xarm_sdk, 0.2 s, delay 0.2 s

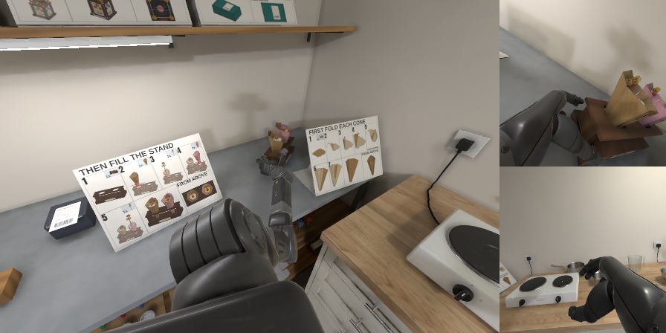R 380 -337 373, 35 74 -58, 91 -10 41, 63, tips 15 8 125, 24 85 125, 6 85 125, -10 41 66, -22 39 60. L 324 835 57, 57 71 -41, 78 -63 0, 96, tips 15 12 123, 23 -102 125, 6 -107 125, -10 -40 66, -21 -39 60. Base. Head 75 36. Camera 15 85 615, 20 78 -59, 97 -25 -1
right.set_servo_cartesian([380.5, -337.4, 372.8, 144.5, -44.9, 110.2])
right.set_gripper_position(553)
right.move_thumb(15.3, 7.7, 124.7)
right.move_index(23.6, 85.2, 125.3)
right.move_middle(6.3, 85.2, 125.3)
right.move_ring(-9.9, 40.6, 66.0)
right.move_little(-21.7, 38.8, 59.6)
left.set_servo_cartesian([324.4, 835.0, 56.5, -179.6, -66.0, 50.6])
left.set_gripper_position(850)
left.move_thumb(15.3, 12.2, 123.0)
left.move_index(23.1, -102.5, 125.4)
left.move_middle(6.5, -106.5, 125.1)
left.move_ring(-10.1, -40.0, 66.2)
left.move_little(-21.1, -39.3, 59.7)
base.move(0.0, 0.0, 0.0)
head.move(75.4, 36.3)

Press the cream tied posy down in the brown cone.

right.set_servo_cartesian([380.3, -337.9, 372.7, 144.5, -44.9, 110.2])
right.set_gripper_position(552)
right.move_thumb(15.6, 7.4, 124.7)
right.move_index(23.6, 85.4, 125.0)
right.move_middle(6.4, 85.5, 125.3)
right.move_ring(-10.0, 40.7, 66.0)
right.move_little(-21.3, 39.1, 59.2)
left.set_servo_cartesian([304.1, 812.8, 78.2, -175.6, -65.3, 45.5])
left.set_gripper_position(841)
left.move_thumb(15.3, 8.7, 124.0)
left.move_index(24.1, -100.5, 125.4)
left.move_middle(6.5, -102.5, 125.1)
left.move_ring(-10.2, -40.1, 65.5)
left.move_little(-20.7, -39.4, 59.8)
